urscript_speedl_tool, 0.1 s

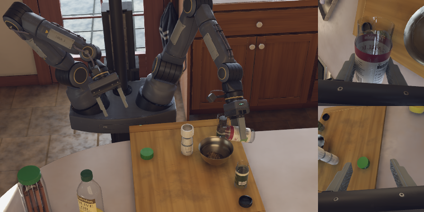R -183 1092 1433, 40 69 -60, -91 26 -31, 69. L 254 1128 1310, 12 74 -66, -24 67 71, 49. Camera 1303, -1 60 80, 100 2 0

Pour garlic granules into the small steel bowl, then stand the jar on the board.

speedl(in_tool([0.000, 0.000, 0.000, 0.00, 0.00, 0.00]), a=5) # right
rq_move(96) # right
speedl(in_tool([0.022, 0.014, -0.026, 0.03, 0.13, -1.03]), a=5) # left
rq_move(165) # left
